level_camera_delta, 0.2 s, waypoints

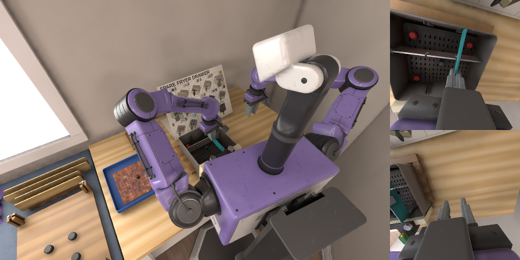R 277 624 720, 0 100 1, 84 0 54, 28. L 81 693 617, 14 99 9, 83 -17 53, 2. Base. Camera 796, 0 72 69, 100 1 0

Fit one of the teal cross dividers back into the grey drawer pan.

R500500500 L505501503490500515498 B500500500
